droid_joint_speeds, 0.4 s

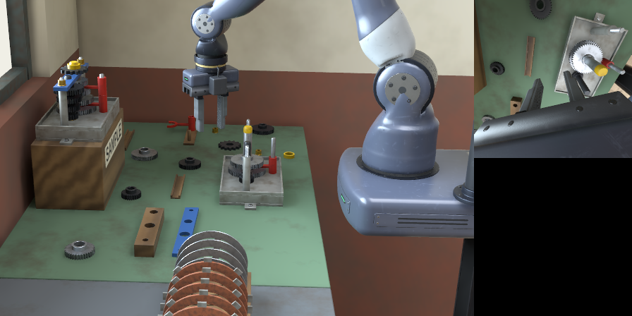R joints 17 31 99 -1 50 45, 444 -115 146, 0 -1 -100, -88 -48 0, 39. Torso joints 575. Camera 368 1437 669, 1 -93 -36, -100 -2 2

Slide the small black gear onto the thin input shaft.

[-0.28, 0.56, -0.62, 0.00, 0.06, -1.00, 0.62, 0.000]
